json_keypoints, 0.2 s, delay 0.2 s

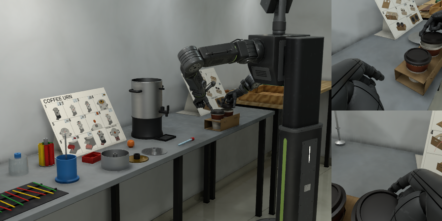R 464 -67 118, -9 54 -84, 99 15 0, 54, tips 13 -6 104, 12 84 105, 5 38 53, -8 36 47, -18 35 43. L 333 206 154, -13 -53 -84, -97 24 0, 61, tips 13 11 103, 13 -90 104, 5 -36 62, -9 -34 56, -18 -32 50. Base. Camera -1493 1820 641, 79 -58 -20, -59 -81 0
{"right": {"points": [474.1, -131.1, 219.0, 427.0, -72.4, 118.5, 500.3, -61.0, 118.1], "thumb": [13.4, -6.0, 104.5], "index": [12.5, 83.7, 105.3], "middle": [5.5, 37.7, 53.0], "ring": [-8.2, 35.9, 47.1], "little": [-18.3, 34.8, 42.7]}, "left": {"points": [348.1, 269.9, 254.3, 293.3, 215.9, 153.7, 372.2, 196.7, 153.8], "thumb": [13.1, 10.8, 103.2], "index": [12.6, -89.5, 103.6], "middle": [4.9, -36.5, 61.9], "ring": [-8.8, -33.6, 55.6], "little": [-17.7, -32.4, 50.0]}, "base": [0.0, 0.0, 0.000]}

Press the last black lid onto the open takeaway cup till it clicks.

{"right": {"points": [473.6, -126.3, 203.5, 434.6, -66.1, 103.0, 492.5, -57.3, 102.9], "thumb": [13.7, 6.1, 106.5], "index": [12.7, 71.5, 107.4], "ring": [-8.2, 36.1, 46.9], "little": [-17.9, 34.4, 43.0]}, "left": {"points": [347.9, 269.5, 254.4, 293.3, 215.5, 153.7, 371.8, 196.4, 153.8], "thumb": [13.2, 10.9, 103.5], "index": [12.9, -89.5, 103.8], "middle": [4.9, -36.5, 62.0], "ring": [-8.5, -33.4, 55.6], "little": [-17.3, -32.4, 50.0]}, "base": [0.0, 0.1, 0.000]}
